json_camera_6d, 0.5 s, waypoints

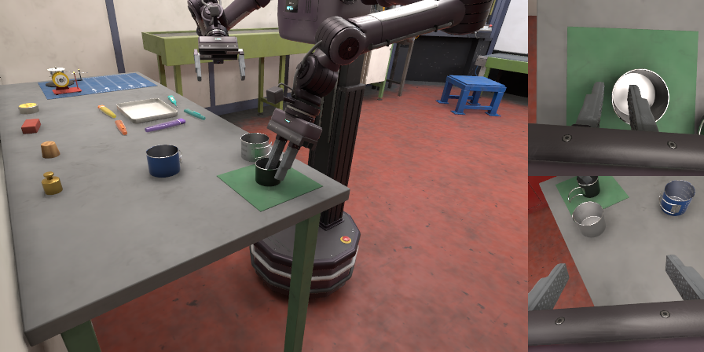R -119 -281 915, 14 93 -35, -98 7 -20, 110. L 25 -11 695, -38 90 23, -55 -42 72, 26. Camera 364, 3 -87 -48
{"right": {"position": [-0.119, -0.281, 0.915], "rotation": [0.156, -0.370, -0.916, -0.978, 0.074, -0.196], "gripper": 0.110}, "left": {"position": [0.025, -0.011, 0.695], "rotation": [-0.743, -0.149, -0.652, -0.551, -0.416, 0.723], "gripper": 0.026}}

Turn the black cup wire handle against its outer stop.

{"right": {"position": [-0.119, -0.282, 0.915], "rotation": [0.152, -0.368, -0.917, -0.978, 0.078, -0.194], "gripper": 0.110}, "left": {"position": [0.050, -0.072, 0.679], "rotation": [-0.750, -0.153, -0.644, -0.542, -0.415, 0.730], "gripper": 0.066}}
